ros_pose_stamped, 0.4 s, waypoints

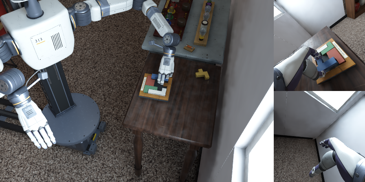R 600 -245 334, 0 0 -100, 100 0 0, 96, tips 15 -12 123, 21 106 124, 4 106 125, -13 107 122, -28 104 102. L 505 430 57, -1 -2 -100, -63 77 -1, 42, tips 15 -17 124, 23 -75 126, 7 -75 125, -10 -43 56, -22 -42 51. Camera 1203 -284 1209, -49 38 -79, 61 79 0
right_pose: {position: {x: 0.5995, y: -0.2451, z: 0.3339}, orientation: {x: -0.707, y: -0.707, z: 0.000, w: 0.000}}
right_gripper: {position: 0.0960}
right_thumb: {thumb_x: 0.0149, thumb_y: -0.0120, thumb_z: 0.1231}
right_index: {index_x: 0.0211, index_y: 0.1056, index_z: 0.1242}
right_middle: {middle_x: 0.0039, middle_y: 0.1063, middle_z: 0.1253}
right_ring: {ring_x: -0.0125, ring_y: 0.1067, ring_z: 0.1216}
right_little: {little_x: -0.0281, little_y: 0.1044, little_z: 0.1022}
left_pose: {position: {x: 0.5048, y: 0.4305, z: 0.0574}, orientation: {x: 0.336, y: -0.942, z: 0.006, w: 0.008}}
left_gripper: {position: 0.0422}
left_thumb: {thumb_x: 0.0152, thumb_y: -0.0174, thumb_z: 0.1244}
left_index: {index_x: 0.0234, index_y: -0.0746, index_z: 0.1256}
left_middle: {middle_x: 0.0065, middle_y: -0.0746, middle_z: 0.1254}
left_ring: {ring_x: -0.0100, ring_y: -0.0434, ring_z: 0.0557}
left_little: {little_x: -0.0218, little_y: -0.0416, little_z: 0.0506}

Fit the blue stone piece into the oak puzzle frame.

right_pose: {position: {x: 0.5994, y: -0.2450, z: 0.3340}, orientation: {x: -0.707, y: -0.707, z: 0.000, w: 0.000}}
left_pose: {position: {x: 0.5037, y: 0.4328, z: 0.0540}, orientation: {x: 0.327, y: -0.945, z: 0.008, w: 0.014}}
left_gripper: {position: 0.0272}
left_thumb: {thumb_x: 0.0161, thumb_y: -0.0325, thumb_z: 0.1220}
left_index: {index_x: 0.0226, index_y: -0.0670, index_z: 0.1244}
left_middle: {middle_x: 0.0061, middle_y: -0.0669, middle_z: 0.1235}
left_ring: {ring_x: -0.0104, ring_y: -0.0428, ring_z: 0.0560}
left_little: {little_x: -0.0214, little_y: -0.0416, little_z: 0.0506}
